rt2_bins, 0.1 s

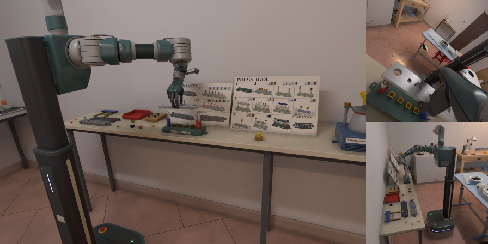R 445 -323 165, -1 0 -100, -100 -3 1, 46, tips 16 17 125, 24 77 125, 6 77 125, -10 43 56, -22 41 51. Base. Camera -623 -864 457, 85 42 -31, 42 -91 -8

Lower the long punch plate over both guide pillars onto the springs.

0 131 126 125 127 128 126 172 128 128 128 128 128 128 128 128 128 128 128 128 128 128 128 128 128 128
